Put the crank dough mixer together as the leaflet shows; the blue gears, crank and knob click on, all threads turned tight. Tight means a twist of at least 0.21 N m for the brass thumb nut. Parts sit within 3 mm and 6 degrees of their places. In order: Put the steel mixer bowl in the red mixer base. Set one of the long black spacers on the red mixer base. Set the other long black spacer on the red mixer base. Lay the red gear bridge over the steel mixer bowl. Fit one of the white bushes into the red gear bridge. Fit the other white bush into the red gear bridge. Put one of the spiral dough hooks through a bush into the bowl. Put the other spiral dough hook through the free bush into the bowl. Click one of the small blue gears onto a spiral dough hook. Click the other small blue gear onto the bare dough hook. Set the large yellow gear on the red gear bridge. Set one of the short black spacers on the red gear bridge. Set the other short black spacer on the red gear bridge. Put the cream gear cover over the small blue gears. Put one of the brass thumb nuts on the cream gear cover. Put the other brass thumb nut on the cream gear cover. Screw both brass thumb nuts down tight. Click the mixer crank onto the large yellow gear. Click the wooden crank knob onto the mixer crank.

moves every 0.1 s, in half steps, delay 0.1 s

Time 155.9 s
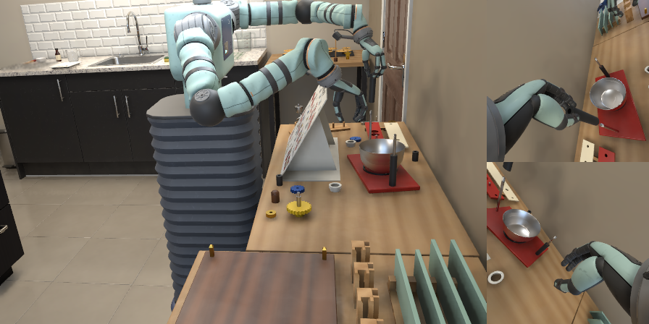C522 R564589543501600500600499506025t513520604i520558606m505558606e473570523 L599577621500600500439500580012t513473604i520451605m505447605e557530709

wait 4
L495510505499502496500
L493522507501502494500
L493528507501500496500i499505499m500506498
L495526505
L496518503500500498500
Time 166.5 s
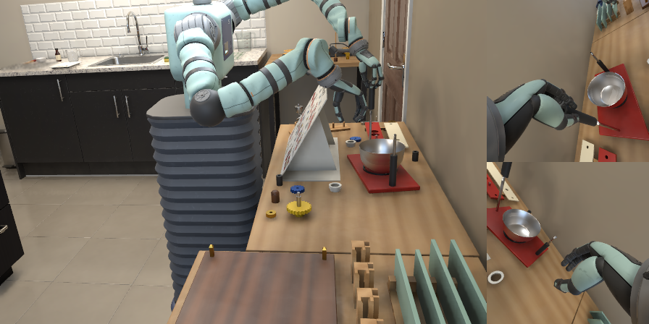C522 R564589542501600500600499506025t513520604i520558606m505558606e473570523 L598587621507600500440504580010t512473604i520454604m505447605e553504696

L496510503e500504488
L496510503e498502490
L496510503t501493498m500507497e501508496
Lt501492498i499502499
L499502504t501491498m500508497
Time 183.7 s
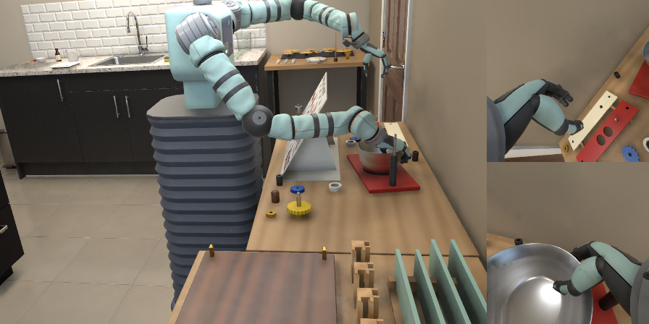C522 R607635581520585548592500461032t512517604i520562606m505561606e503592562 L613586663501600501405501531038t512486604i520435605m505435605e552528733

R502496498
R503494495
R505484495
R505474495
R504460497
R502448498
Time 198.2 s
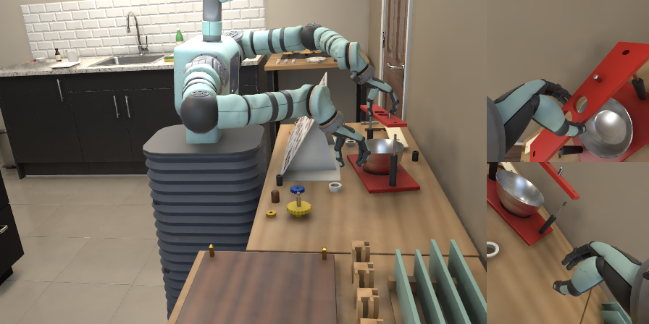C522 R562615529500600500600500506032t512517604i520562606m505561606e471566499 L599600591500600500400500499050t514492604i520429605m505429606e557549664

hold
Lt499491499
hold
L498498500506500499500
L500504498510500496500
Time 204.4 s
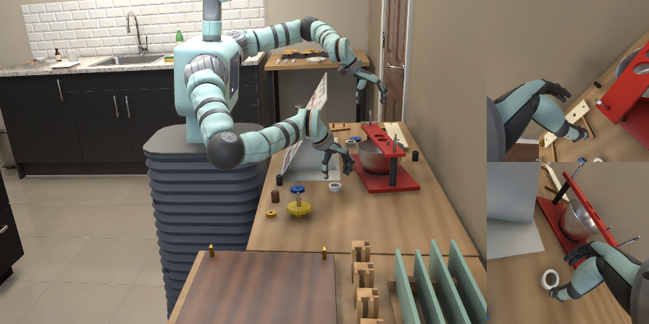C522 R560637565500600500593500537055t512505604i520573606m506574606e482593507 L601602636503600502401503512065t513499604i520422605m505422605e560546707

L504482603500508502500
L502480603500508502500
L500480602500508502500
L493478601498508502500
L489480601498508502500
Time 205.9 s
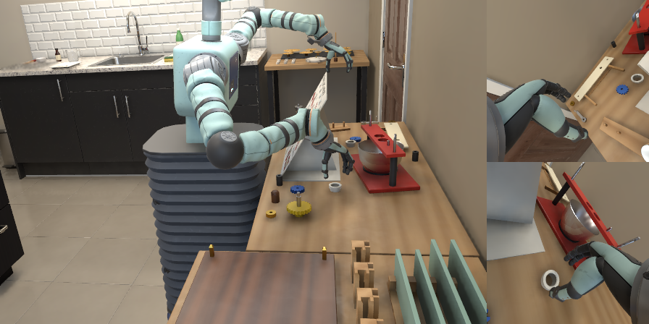C522 R560637565500600500593500537055t512505604i520573606m506574606e482593507 L588588711500600500405500532065t513499604i520422605m505422605e508536761

L494496511
hold
hold
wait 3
R498498498 L499496496
L499498496
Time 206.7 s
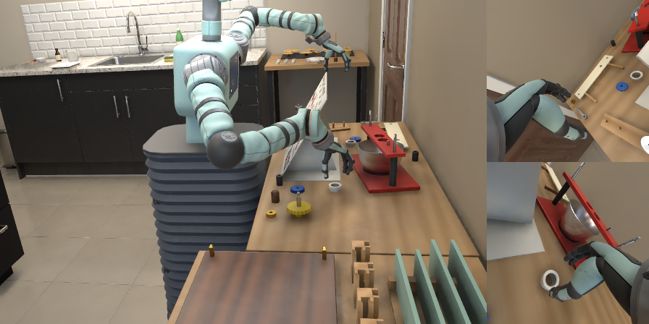C522 R560637565500600500593500537055t512505604i520573606m506574606e482593507 L587588713500600500405500532065t513499604i520422605m505422605e504536762

hold
hold
R498496498
R498498498t500503500i500499500m500498500
R496510499t500506500i500496500m500495500
R494524499
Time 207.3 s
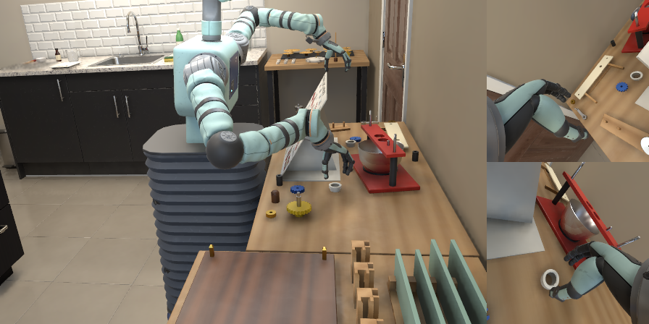C522 R560638565500600500593500537054t512506604i520573606m506573606e482593507 L587588712500600500405500532065t513499604i520422605m505422605e505536762

R496530499t500505500i500496500m500495500
R496530499t500504500i500496500m500495500
R496520499t500504500i500496500m500495500
R498510498t500504500i500495500m500494500
R498504500t500504500i500495500m500494500
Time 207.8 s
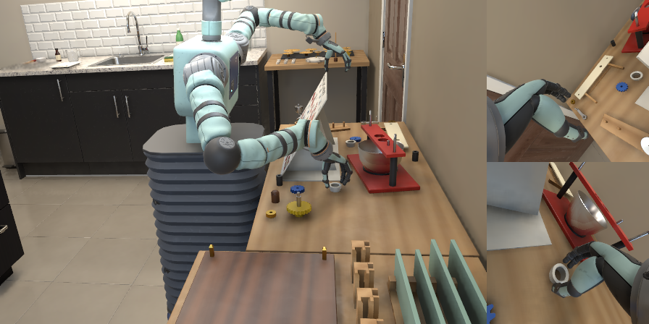C522 R559645564500600500593500537041t512513604i520567606m505566606e480596509 L587588712500600500405500532065t513499604i520422605m505422605e505536762

Rt500504500i500494500m500494500
Rt500504500i500494500m500494500
R498496498t500499500i500494500m500499500
R498482498t500503499i500498499m500498499
R500462500t501508499i499497499m500497498e507488495
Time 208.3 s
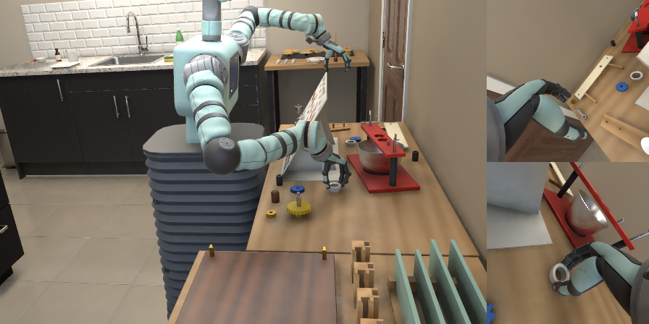C522 R559645564500600500593500537033t512514605i520560606m505560606e480597509 L587588712500600500405500532065t513499604i520422605m505422605e505536762

R510438498t501514498i499496499m500495498
R521418494t501512498
R531408491t501512498i499494499m500494499
R539404489
R545404492i499493498
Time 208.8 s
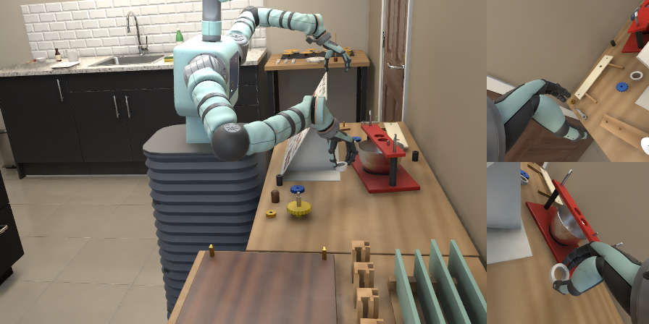C522 R564626563500600500593500537022t513522604i520558605m506556605e486588506 L587588712500600500405500532065t513499604i520422605m505422605e505536762

R548406496t500506499i500495499m500496499
R554416509t499495502i501501501m500500501
R539450513t499498502i501499501m500497501
R513482506t499499502i501499501
Rt500503500i500496500m500496500
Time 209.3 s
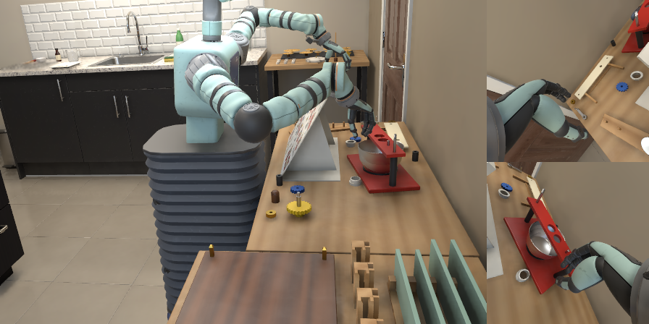C522 R577607564499600500593501537015t513525604i520554605m506552605e500577508 L587588713500600500405500532065t513499604i520422605m505422605e505536762

Rt500505500i500496500m500495500
Rt500505500i500495500m500495500
Rt500504500i500496500m500495500
Rt500504500i500495500m500495500
Rt500505500i500495500m500496500
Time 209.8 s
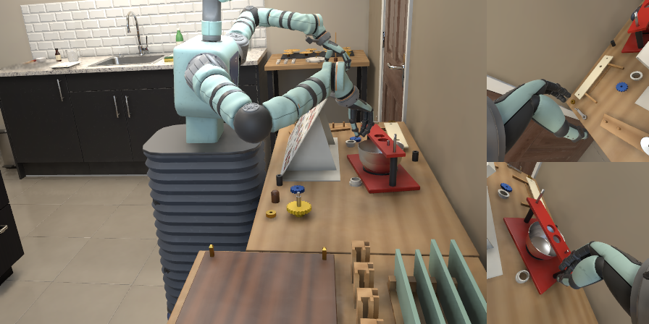C522 R576607563500600500593500537003t513531604i520548605m506545605e500577508 L587588712500600500405500532065t513499604i520422605m505422605e505536762

R496498501500498500500t500497500i500504500m500506500
R492502501500494500500t500490500i500511500m500513500
R490506502500486500500t500484500i500517500m500519500
R484514503500476500500t500481500i500519500m500519500
R479520506502470500500i500513500
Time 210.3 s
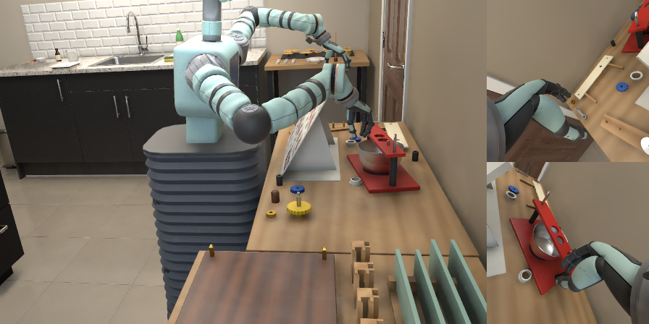C522 R575608564500600500589500545022t513522605i520557605m506557605e499578507 L587588712500600500405500532065t513499604i520422605m505422605e505536762

R479522508502466498500
R479524508502464498500
R479526508500464500500
R481528507500464500500
R483530509502464500500
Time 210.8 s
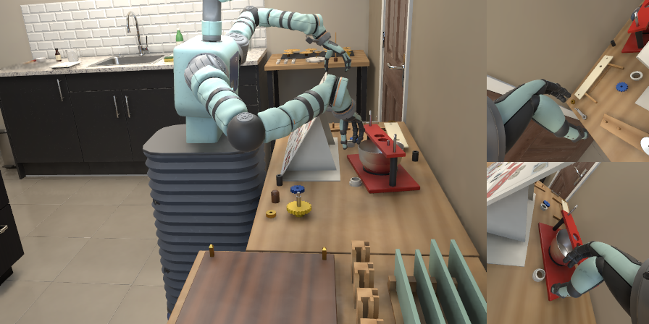C522 R570615566501600501570499571043t513511605i520567605m506567605e495582507 L587588712500600500405500532065t513499604i520422605m505422605e505536762

R488532510502464500500
R494536513500464500500
R502538514500464500500
R512534512500464500500
R520532511500464500500
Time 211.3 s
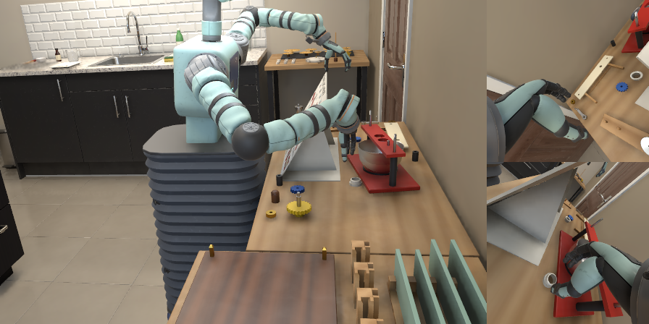C522 R569626569500600502541498591044t513511605i520567605m506567605e498589511 L587588712500600500405500532065t513499604i520422605m505422605e505536762

R524530512500466498500
R522528512500468498500
R516524509500472498500
R511522506500480500500
R507524503500490500500
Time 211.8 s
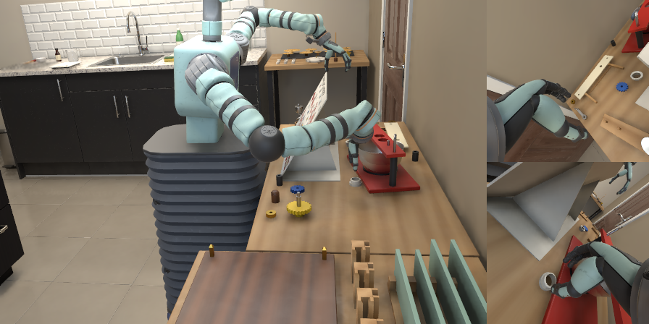C522 R575634572500600502512498599044t513511605i520567605m506567605e507594519 L587588713500600500405500532065t513499604i520422605m505422605e505536762

R502520500
R498510500
R498500500
hold
hold
R500510498t500504500i500496500m500497500
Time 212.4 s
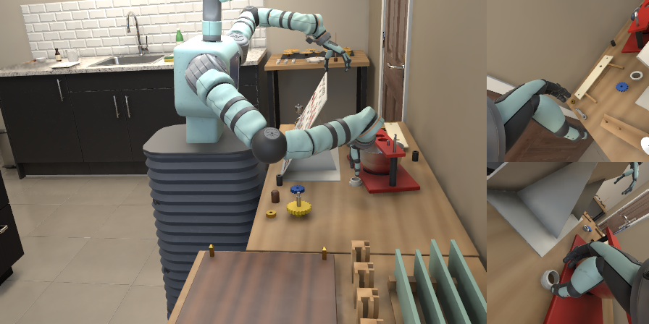C522 R576638573500600502510498599044t513511605i520567605m506567605e509597521 L587588713500600500405500532065t513499604i520422605m505422605e505536762

R502524500t500506500i500495500m500495500
R502530500i500495500
R500528500t500505500i500495500m500495500
R498518498t500504500i500495500m500495500
R498508500t500504500i500495500m500495500
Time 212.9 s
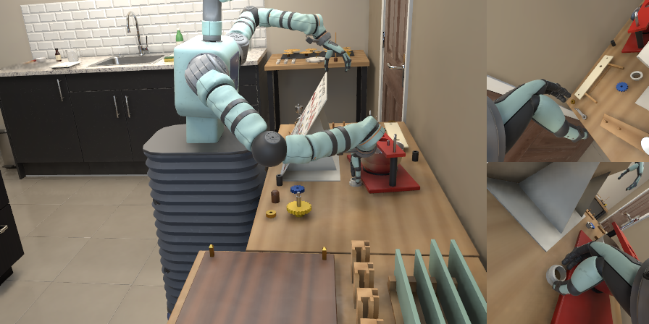C522 R577645573500600502510498599032t513517605i520561605m506562605e509599523 L587588712500600500405500532065t513499604i520422605m505422605e505536762

R498502500t500504500i500495500m500495500
Rt500502500m500495500
Rt500499500i499500500m500495500
Rt500502500i499498500m499500500
Rt500508498i499496499m500499499
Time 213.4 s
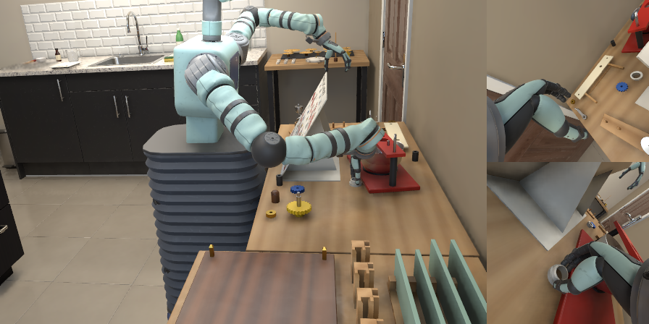C522 R577646573500600502510498599026t513518605i520558606m506555606e509600524 L587588713500600500405500532065t513499604i520422605m505422605e505536762

Rt501513497i500494498m500498498
Rt501515496i499493498m500495498 L497496496t500496500i500502500m501503500
R496492499i499492498 L500494488496498503500t500495500i500505500m501505500
R496486499t501512497 L504492475491496508500
R496478501 L511488457486492513500t500496500i500502500m500502500
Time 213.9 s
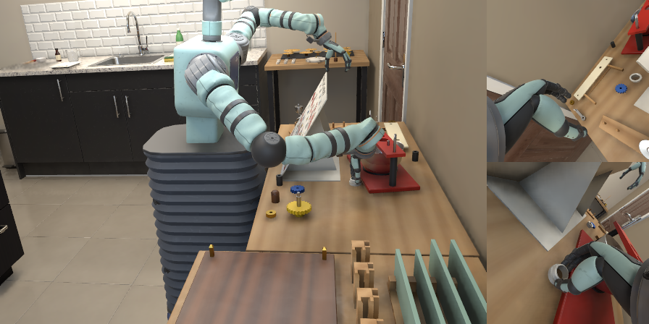C522 R576645573500600502510498599023t512521604i520558605m505556605e509600524 L587588711498600498405499531058t513496604i520425605m506425605e506536762

R496466501502500500500 L514486441481490518500t500491500i500503500m500504500
R497448496508504501500 L516486432477488520500t500499500i500501500m500501500
R497430496519508503500 L516484430477488520500t500501500
R497424496527512503500 L516484428477488520500t500504500
R497424494531512505500e488494488 L516484428475486519500
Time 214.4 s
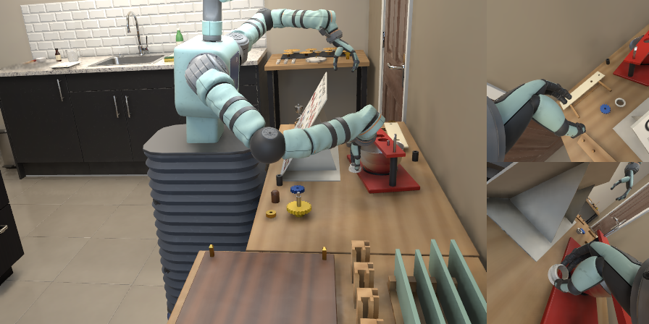C522 R576632573499599512514489598023t512520604i520557605m505556605e508596520 L592585693482596478404487523052t513492604i520428605m506428605e519539757

R499426494533514504500 L516484428475486519500
R499426496533514504500 L516484428475488521500
R499426496534514506500 L516484430475488521500
R501428496536514506500 L516486430475486521500
R501426496535514504500 L514486429475486521500
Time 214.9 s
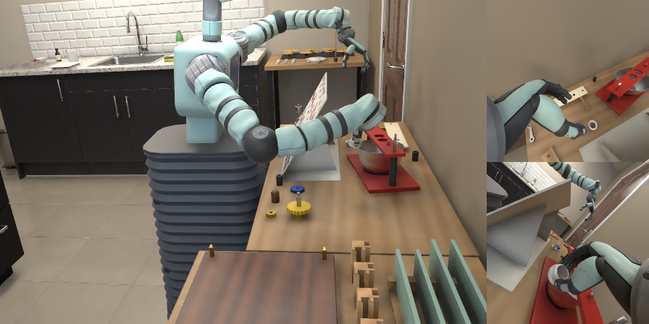C522 R576612572498591541528461588023t512520604i520557605m505556605e504594516 L597581673468582453405472515054t513494604i520428605m506428605e533541749

R499426496533516504500 L514486429477486520500
R497428496533516504500 L514486430477488518500e538506463
R497428496535514504500 L514486430475488519500e536504461
R498428498535514504500 L514486430475486521500e534512462
R500428502535514504500e494528513 L516488430475486521500e535518459
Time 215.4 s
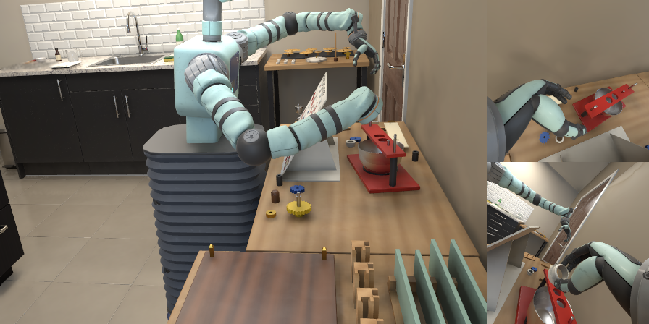C522 R577592572503573568541437566023t512520604i520557605m505556605e500594514 L601577652460562432411456512054t513494604i520428605m506427605e544543739

R505430505535514504500e502532520 L516488428475486521500
R514434510533514504500e511532527 L514488429475486521500
R523438516533514504500e520534535 L514486430475486521500
R532446523535514504500e527532538 L512488431475486521500
R544460529535516504500e530528541 L512488429475486519500
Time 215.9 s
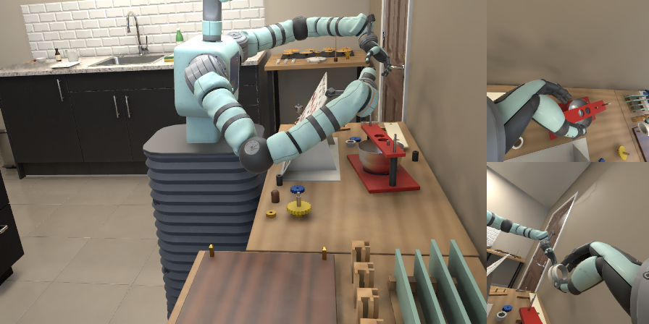C522 R581574575510549587551423538023t512520604i520557605m505556605e501601519 L606573631459536416420441514054t513494604i520428605m506427605e553547727

R551474534533516504500e533530549 L514486429475486519500
R553488537533516504500e532534557 L513488433477488520500
R556496539533516504500t502512497 L511490437479488520500
R556500539531514505500 L509488446480488516500
R551504538531514505500 L507490456484490511500
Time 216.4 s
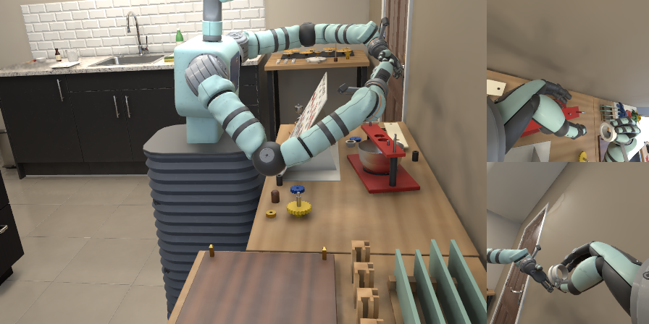C522 R597568584522520596558418504023t512520604i520557605m505556605e509609533 L610570612466509407431430519054t513494604i520428605m506427605e559552714

R545502535527514503500 L505492469489494508500
R535502528521512502500 L501494482493496505500
R524500520514508502500 L499494492
R515498514508504501500
R505498507504502501500
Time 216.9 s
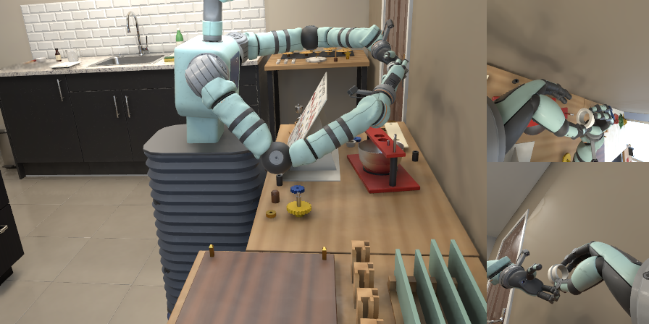C522 R607569592530501595559421482023t513520604i520557605m505556605e515615548 L612568606469500405434428521054t513494604i520428605m506427605e560555709

L496498501
hold
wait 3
L496496503
hold
L496496503
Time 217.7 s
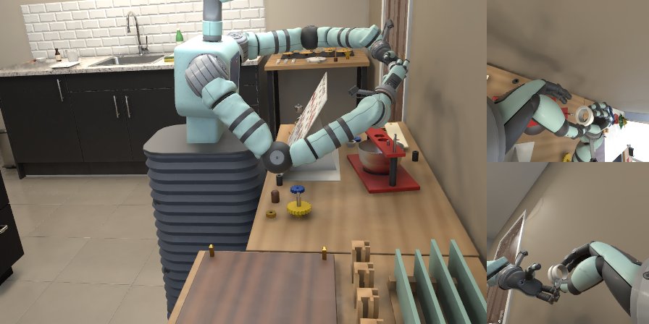C522 R608569592531500595560422481023t513520604i520557605m505556605e515616550 L612569606469500405434428521054t513494604i520428605m506427605e560555709

hold
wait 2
L494496487498500500500t500495500i500505500m500505500
L491496471496498501500
L488498466496498501500t500495500m500505500
L486498468t500495500i500505500m500505500
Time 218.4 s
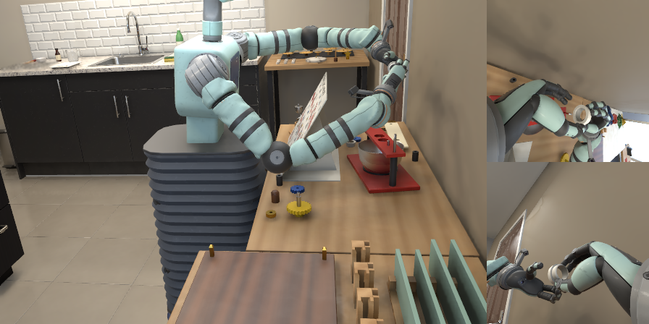C522 R608569592531500595560422481023t513520604i520557605m505556605e515616550 L611568603470499405434428522048t513491604i520431605m506431605e561555707

L490496479498500500500t500496500i500505500m500505500
L494496489t500496500i500505500m500505500
Lt500496500i500505500m500505500
Lt500496500i500505500m500505500
Lt500496500i500505500m500505500
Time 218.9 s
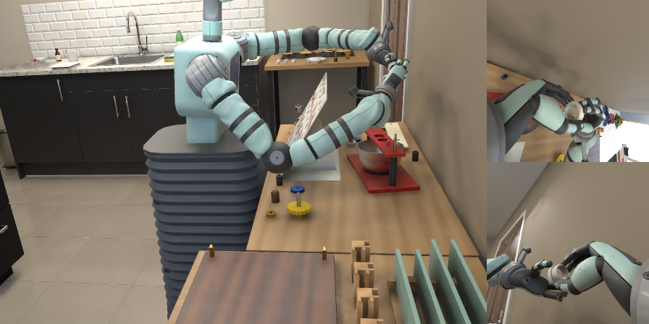C522 R608569592531500595560422481023t513520604i520557605m505556605e515616550 L609568598470497405434428523035t513485604i520438605m506438605e561555704

Lt500499500i500501500m500501500
Lt500495499i500502499m500502499
Lt500490498i499504499m500503498
Lt501488498i499505499m499505498
Lt500490498
Rt501509498i499493498m500496499 Lt500489498i499506499m500506499
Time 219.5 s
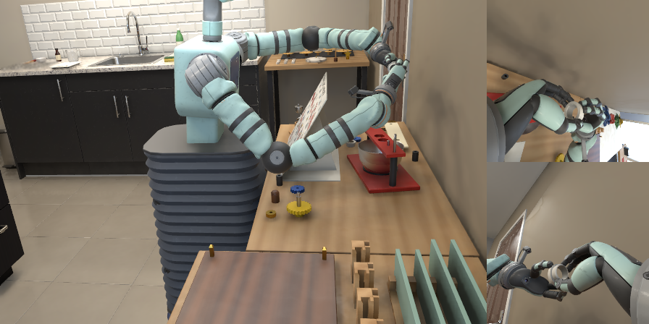C522 R608569592531500595560422481023t513520604i520557605m505556605e515616550 L609568598470497405434428523032t513484604i520440605m506439605e561555704

Rt500503500i500498500m500499500
Rt500499500i500501500m500501500
Rt500499500i500502500m500502500
Rt500499500i500502500m500502500
Rt500498500i500503500m500503500
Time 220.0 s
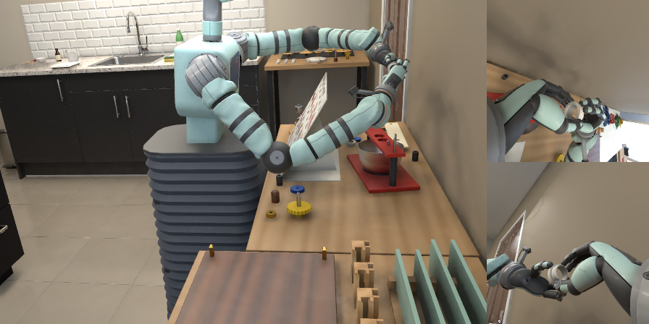C522 R608569592531500595560422481027t513518604i520559606m505557605e515616550 L609568598470497405434428523031t513483604i520440605m506439605e561555704

Rt500495500i500506500m500507500
Rt500491500i500509500m500510500
Rt500493500m500509500
hold
hold
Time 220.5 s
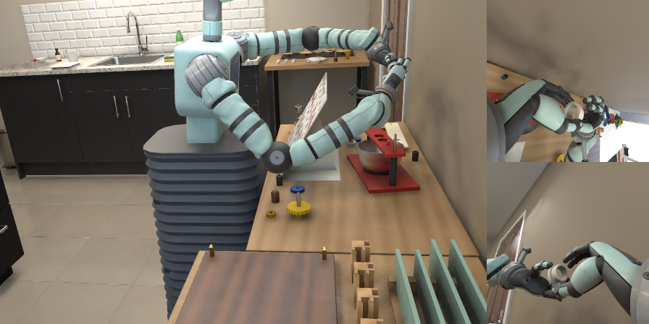C522 R608569592531500595560422481044t512511605i520568606m505567605e515616550 L609568598470497405434428523031t512483604i520440605m506439605e561555704

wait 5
R496494499
R494494491
R490496477
R483498458
R478498447 L496498499
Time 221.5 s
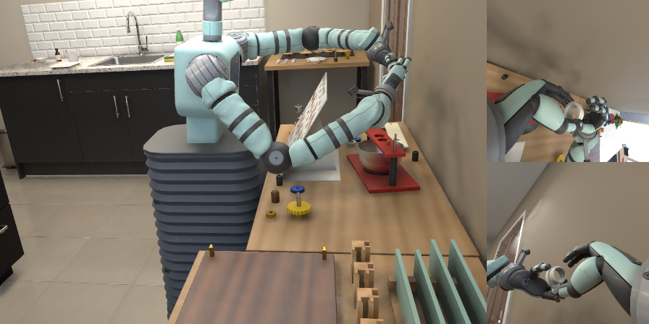C522 R607568590531500595560422481046t512510605i520568606m505569605e514615548 L609568598470497405434428523031t512483604i520440605m506439605e561555704

R481498459496502501500 L496502499506502497500
R483500475489504506500 L496506499509506492500
R479504475482506511500 L495510497514508485500
R470506471476506514500 L493516493521512480500
R465506465475506517500 L490518492522514478500
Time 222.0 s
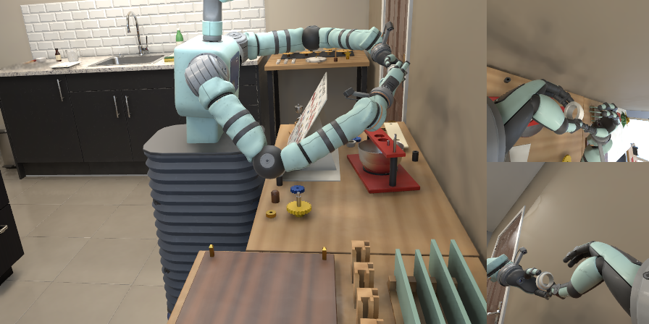C522 R603570579533509594563424485046t512510605i520568606m505569605e508614538 L609571597467505406431431521031t512483604i520440605m506439605e562554702

R465506463473508517500e456444412 L490520492524514477500
R465508463471508519500e455432415 L492522491524512477500
R465508463471508519500 L492522491524514477500
R467508465471508517500 L493520493524514477500
R467506465471508517500 L491520494524514477500
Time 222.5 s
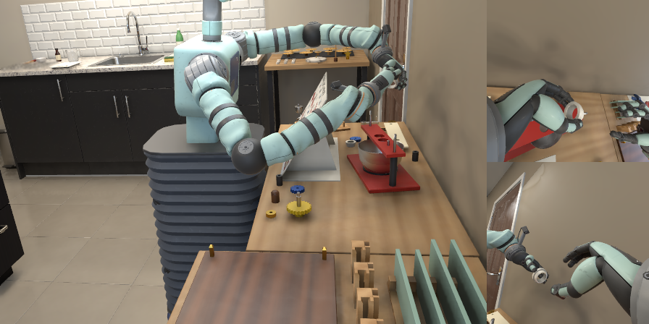C522 R594574568536539585575434499046t512510605i520568606m505569605e495599515 L607578595459534416420442516031t512483604i520440605m506439605e562550696

R467508465471508519500 L491520494524514475500
R467506465471508519500 L490522492524514475500
R466506467471508519500 L490522492524512477500e496480468
R468508467471508517500 L490522492524512477500
R467508465471508517500 L490520492524514477500
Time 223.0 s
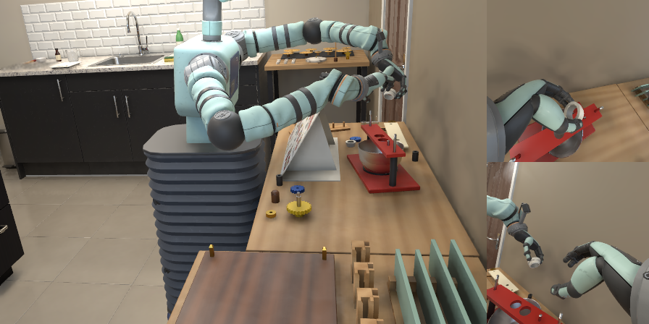C522 R585578557533566567586449508046t512510605i520568606m505569605e483576502 L605586592459561432411458515031t512483604i520440605m506439605e561546689

R467508465471508519500 L490520492524514477500
R468508467471510519500 L488522492524514477500t502489498i500506499m499506498
R468508469471508519500 L488522492524514477500
R468508467469508520500 L490522492524514475500
R468510467471508519500 L490522492524514475500
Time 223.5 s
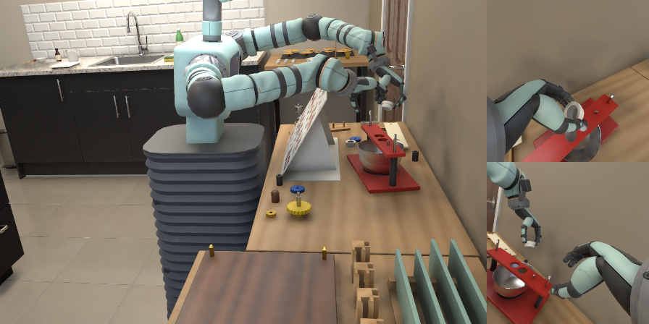C522 R577581547525585546593466512046t512510605i520568606m505569605e475556500 L604593590466581452406472519031t513483604i520440605m505439605e560543680

R469510465471508517500 L488524492524514477500
R468510467471508517500 L488524492524514477500
R468508467471508519500 L488524490524514477500
R470508469473508519500 L488522490522514478500
R475508474476508514500 L488522492522514478500
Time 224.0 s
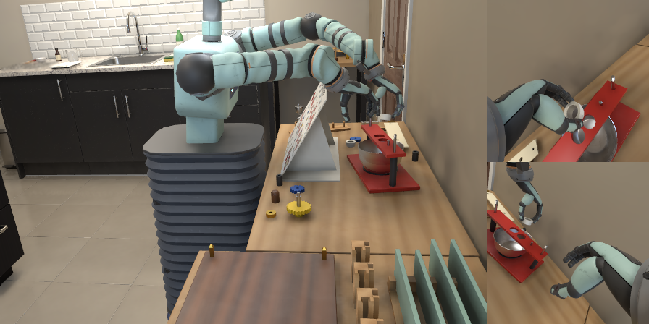C522 R568586535510598517599488511046t512510605i520568606m505569605e471544501 L602602587482596479405489529031t513483604i520440605m505440605e558541671

R480506479482506511500 L489524494522512478500
R485502486487504508500 L491522494519510480500
R489500494491502506500 L493520495514508487500
R494498499 L494520499507504493500t500489498e493506481
L496520503
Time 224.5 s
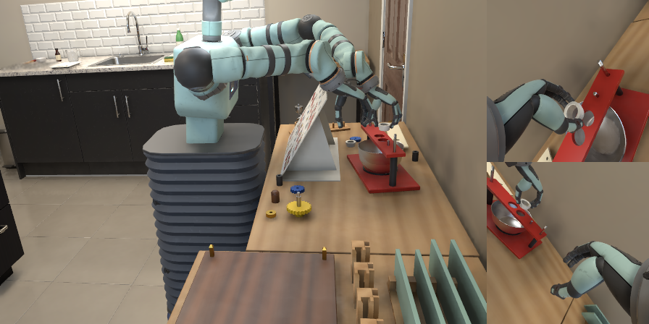C522 R563588529500600501600500507046t512510605i520568606m505569605e470542502 L600609585499600499407499538031t513483604i520440605m505440605e555542663

L496512503500500500500
hold
hold
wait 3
R497498505 L499496504
hold
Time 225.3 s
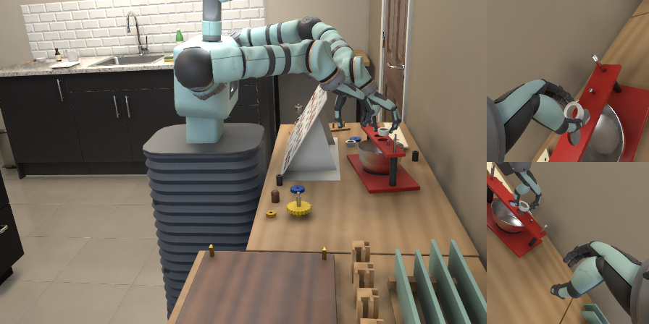C522 R563588529500600500600500507046t512510605i520568606m505569605e470542502 L600612585500600500408500538031t513483604i520440605m505440605e555543661

hold
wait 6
L496502503
L494508501
L494510501
L496508501
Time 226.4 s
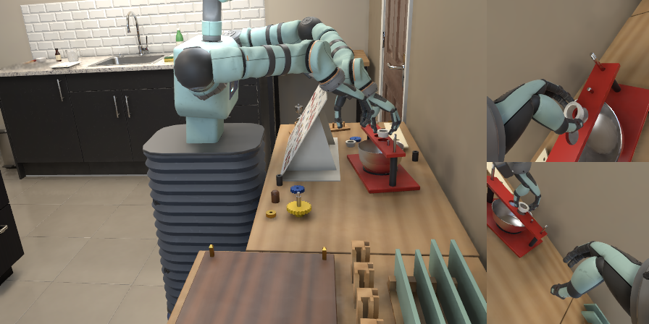C522 R563588529500600500600500507046t512510605i520568606m505569605e470542502 L599614585500600500408500538031t513483604i520440605m505440605e555543661

L498506502t499489498m501505499
L498506502
L496508503
L496508503
L496508503
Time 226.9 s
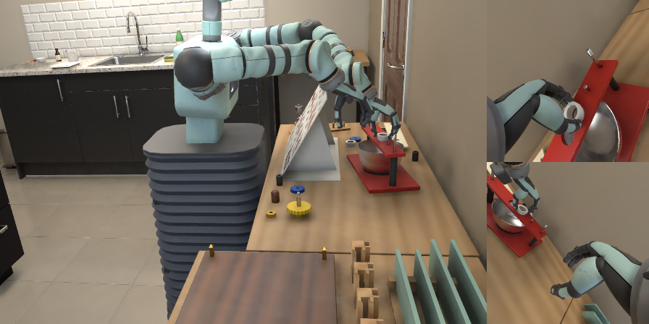C522 R563588529500600500600500507046t512510605i520568606m505569605e470542502 L599616585500600500408500538031t511483604i520440605m506439605e555545661

L498506502
Lt502490498m499506498
hold
hold
Lt501494499i499503499m500503499
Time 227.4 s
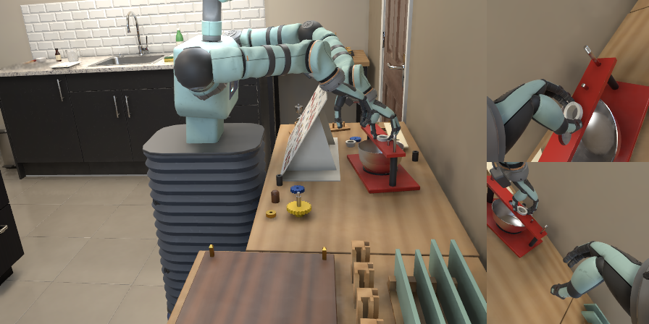C522 R563588529500600500600500507046t512510605i520568606m505569605e470542502 L599618585500600500408500538031t512484604i520441605m505439605e555546660

Lt499500500i500499500m501500500
Lt499501500m501499500
Lt499501500i500498500m500498500
Lt500502500i500498500m500497500
L496492503t500502500i500497500m500497500
